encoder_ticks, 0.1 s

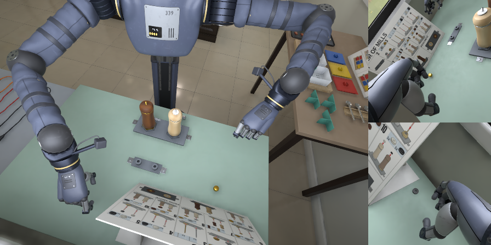R joints 65 39 -71 81 57 -57 36, 660 -192 94, -5 11 -99, 99 16 -4, 29, tips 16 17 107, 16 77 108, 6 44 74, -10 40 66, -22 39 59. L joints 116 78 -123 114 105 -46 -22, 473 298 192, 0 0 -100, -64 77 0, 23, tips 16 -20 106, 16 -73 108, 6 -43 74, -10 -40 66, -21 -39 60. Torso joints 768. Base. Camera 788 42 711, -55 8 -83, 1 100 9
2783,2496,1245,2966,2692,1405,2454,29,16,17,107,16,77,108,6,44,74,-10,40,66,-22,39,59,3363,2931,651,3341,3242,1527,1799,23,16,-20,106,16,-73,108,6,-43,74,-10,-40,66,-21,-39,60,768,0,0,2048

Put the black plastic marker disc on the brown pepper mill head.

2774,2399,1243,2841,2622,1416,2544,29,16,17,107,16,77,108,6,44,74,-10,40,67,-21,39,59,3363,2932,651,3341,3243,1527,1798,24,16,-20,106,16,-73,108,6,-43,74,-10,-40,66,-21,-39,60,768,0,0,2048
